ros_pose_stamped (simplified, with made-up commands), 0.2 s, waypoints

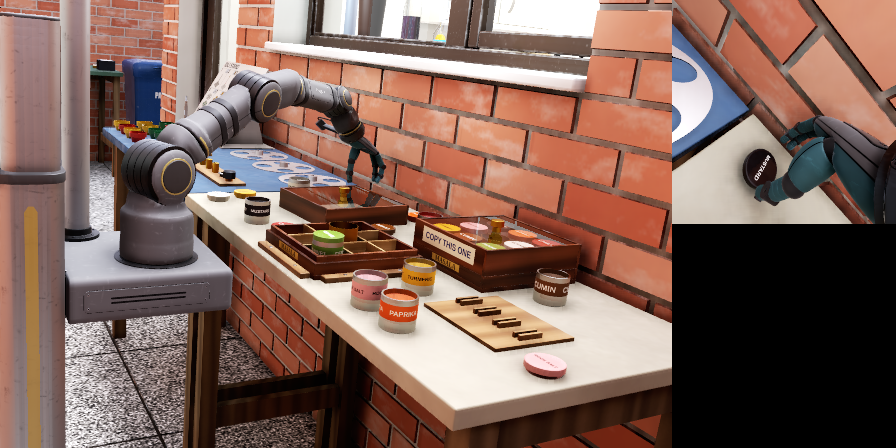R 640 275 848, 1 0 -100, 100 6 1, 62, tips 13 2 104, 18 76 106, 3 76 105. Base. Camera -254 -1258 1175, 46 85 -25, 89 -45 9
pose: {position: {x: 0.6399, y: 0.2749, z: 0.8485}, orientation: {x: 0.687, y: 0.727, z: 0.003, w: 0.001}}
gripper: {position: 0.0621}
thumb: {thumb_x: 0.0128, thumb_y: 0.0016, thumb_z: 0.1045}
index: {index_x: 0.0178, index_y: 0.0763, index_z: 0.1055}
middle: {middle_x: 0.0032, middle_y: 0.0763, middle_z: 0.1054}
base: {forward: 0.0000, left: 0.0000, turn_left: 0.000}

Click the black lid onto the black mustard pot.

pose: {position: {x: 0.6395, y: 0.2744, z: 0.8178}, orientation: {x: 0.687, y: 0.727, z: 0.003, w: 0.001}}
gripper: {position: 0.0623}
thumb: {thumb_x: 0.0129, thumb_y: 0.0014, thumb_z: 0.1045}
middle: {middle_x: 0.0032, middle_y: 0.0764, middle_z: 0.1054}
